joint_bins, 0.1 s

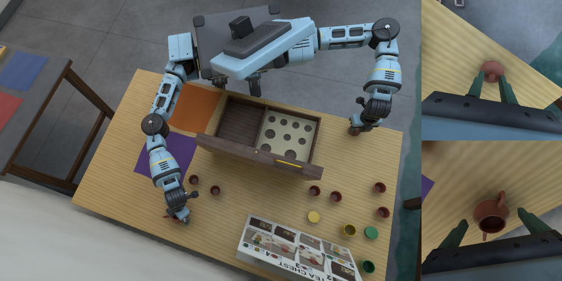R joints 121 29 -86 48 -107 86 -108, 718 -359 44, 16 -19 -97, 79 61 1, 110. L joints 4 102 19 107 97 -77 16, 434 494 31, 1 0 -100, 9 100 0, 33. Torso joints 316. Base. Camera 856 -90 1222, -36 -7 -93, 10 99 -11

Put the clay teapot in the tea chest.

127 127 128 125 128 126 127 255 127 128 128 128 128 129 128 76 128 128 128 128
